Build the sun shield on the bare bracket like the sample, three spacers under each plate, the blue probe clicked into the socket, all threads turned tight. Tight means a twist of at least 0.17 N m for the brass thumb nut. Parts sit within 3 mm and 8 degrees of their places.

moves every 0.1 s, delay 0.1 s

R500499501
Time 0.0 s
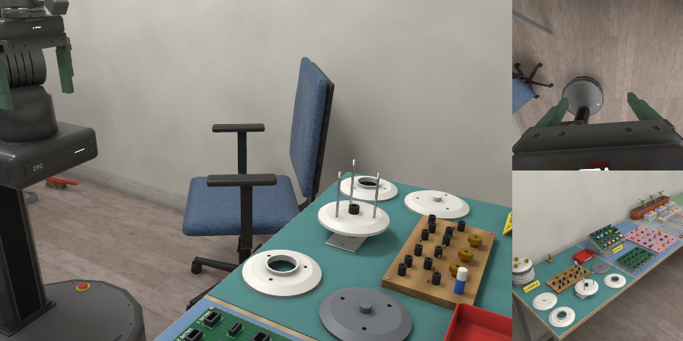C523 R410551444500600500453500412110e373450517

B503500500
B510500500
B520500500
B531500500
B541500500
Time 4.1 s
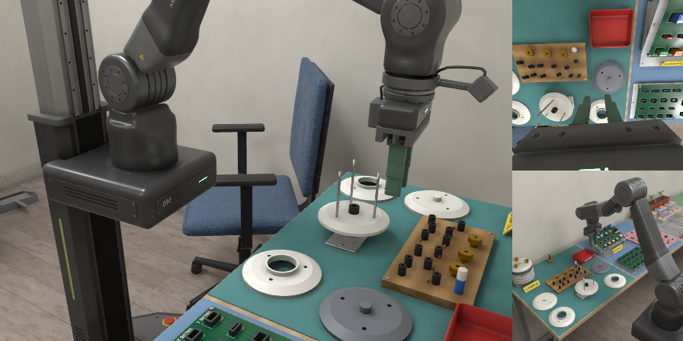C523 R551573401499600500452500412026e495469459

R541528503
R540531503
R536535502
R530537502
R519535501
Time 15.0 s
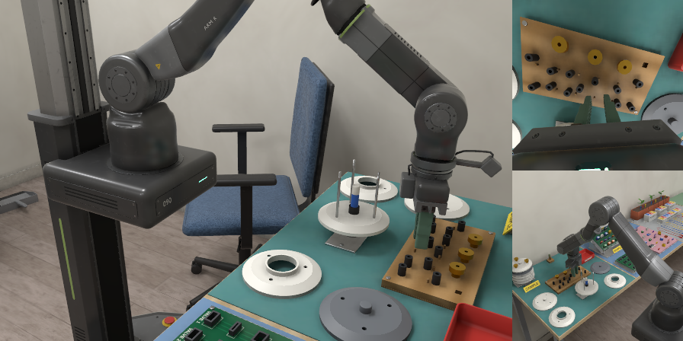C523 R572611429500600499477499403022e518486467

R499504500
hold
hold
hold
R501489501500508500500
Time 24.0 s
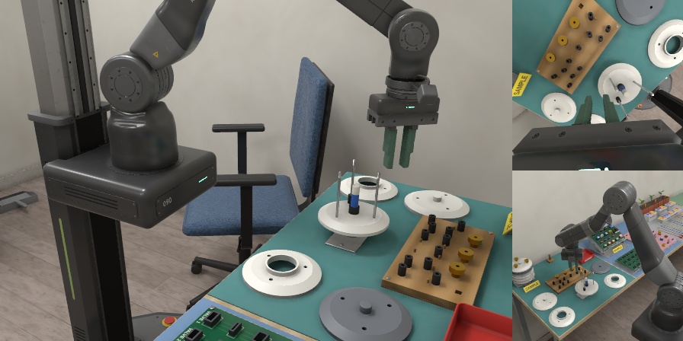C523 R566586451500600500401500484020e500465483

R527537482500508499500
R523539485500507499500
R516537490499505499500
R509531494499503499500
R503517498500502499500
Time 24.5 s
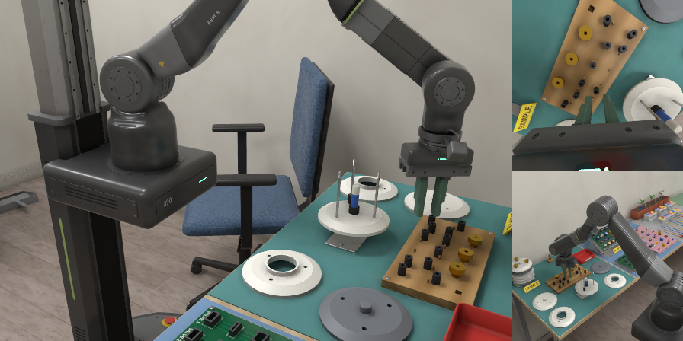C523 R578606443500600500400500496020e518482475

hold
hold
hold
hold
R498507500
R497513501
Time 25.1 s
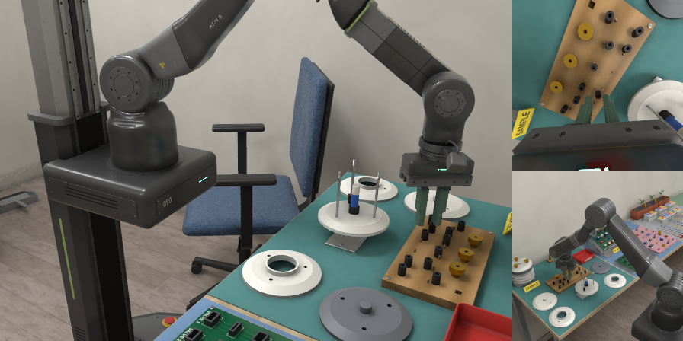C523 R579608442500600500400500497020e520485475

R497513501
R498508500
R499504500
hold
hold
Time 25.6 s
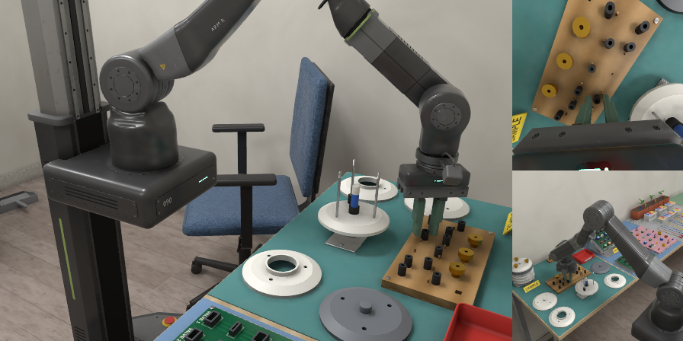C523 R578614443500600500400500497020e522488474

hold
R499499500500500500489
hold
hold
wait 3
R499492500
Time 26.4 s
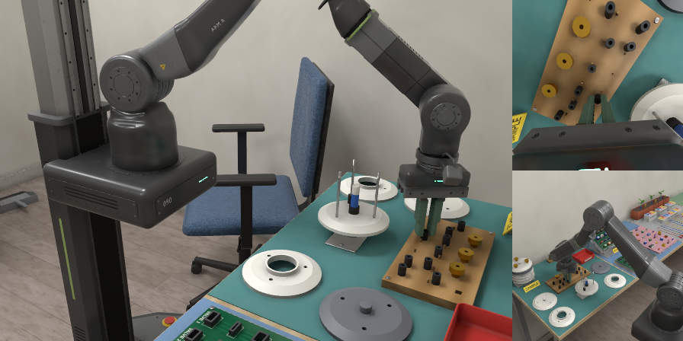C523 R578614443500600500400500497012e522488474

R499480500500500500497
R496467500500502500500
R491458501500504500500
R485454502500505500500
R479455503500506500500
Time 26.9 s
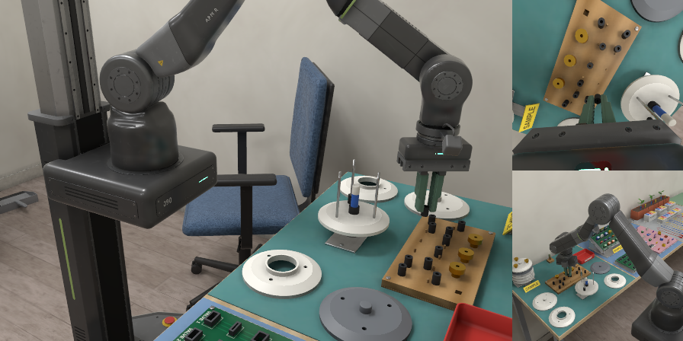C523 R576599443500600500400500501012e516480476

R472458503500506500500
R466463503500507500500
R461468504500508500500
R458473505500507501500
R455479506500506501500
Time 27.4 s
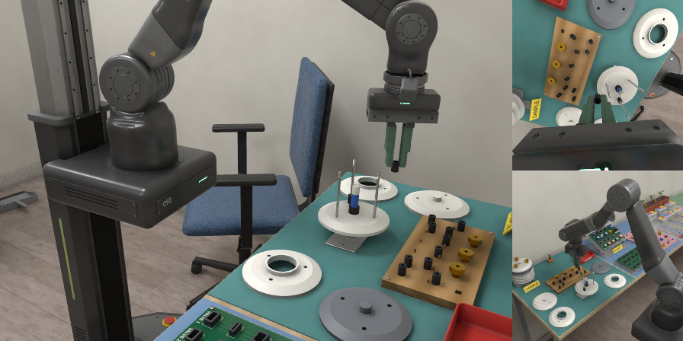C523 R559579445501600500401501514012e497464480

R453485506500506500500
R458495505500505500500
R468506503500504501500
R481510502
R492506501
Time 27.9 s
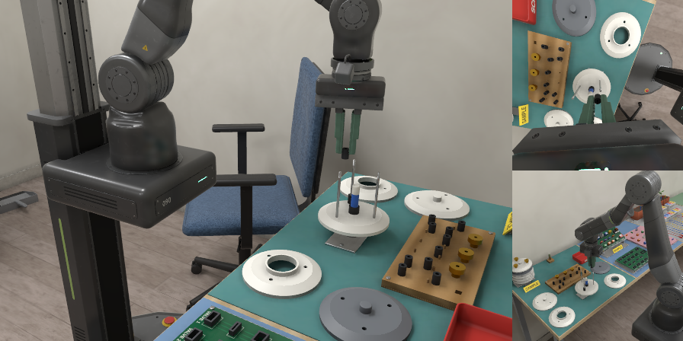C523 R539576447500600500403500523012e481455483

hold
hold
hold
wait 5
R499505501
R500510501
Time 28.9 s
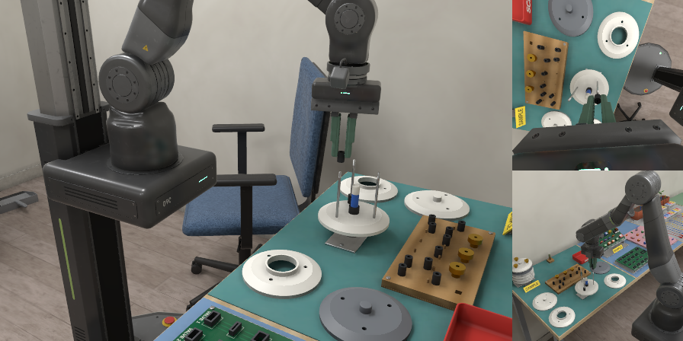C523 R538577447500600500403500523012e481455483

R500511501
R500509500
R499507500
R499508500
R499517500
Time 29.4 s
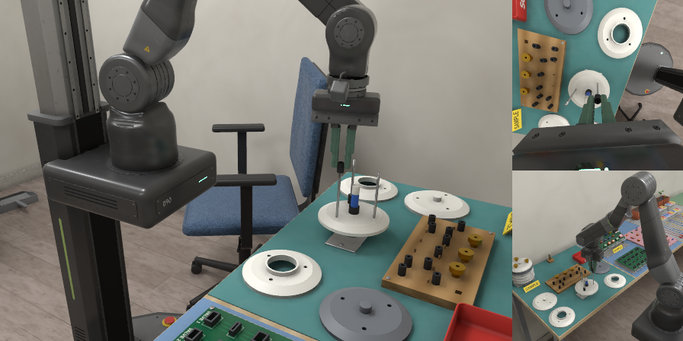C523 R538582448500600500403500523012e484456482

R499527500
R499531500
R499532501
R499532501
R499530500
